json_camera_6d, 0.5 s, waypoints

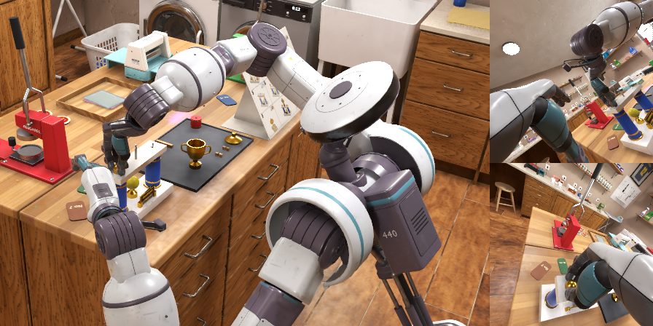R -331 8 1725, -9 86 50, -53 -47 70, 14, tips 20 42 152, 33 76 153, 9 77 153. L -354 74 1517, -43 21 88, 27 96 -10, 119, tips 21 14 152, 30 -130 154, 6 -130 154. Base. Camera 1081, 8 -86 -51
{"right": {"position": [-0.331, 0.008, 1.725], "rotation": [-0.840, 0.201, -0.504, -0.534, -0.468, 0.705], "gripper": 0.014, "thumb": [0.020, 0.042, 0.152], "index": [0.033, 0.076, 0.153], "middle": [0.009, 0.077, 0.153]}, "left": {"position": [-0.354, 0.074, 1.517], "rotation": [0.861, -0.192, 0.471, 0.267, 0.959, -0.097], "gripper": 0.119, "thumb": [0.021, 0.014, 0.152], "index": [0.030, -0.130, 0.154], "middle": [0.006, -0.130, 0.154]}, "base": [0.000, 0.000, 0.000]}

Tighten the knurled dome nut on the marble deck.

{"right": {"position": [-0.331, 0.007, 1.724], "rotation": [-0.991, -0.020, -0.132, -0.103, -0.516, 0.850], "gripper": 0.000, "thumb": [0.025, 0.071, 0.141], "index": [0.031, 0.063, 0.148], "middle": [0.008, 0.063, 0.147]}, "left": {"position": [-0.353, 0.073, 1.517], "rotation": [0.862, -0.191, 0.470, 0.266, 0.959, -0.097], "gripper": 0.119, "thumb": [0.021, 0.013, 0.152], "index": [0.030, -0.130, 0.154], "middle": [0.006, -0.130, 0.154]}, "base": [0.000, 0.000, 0.000]}
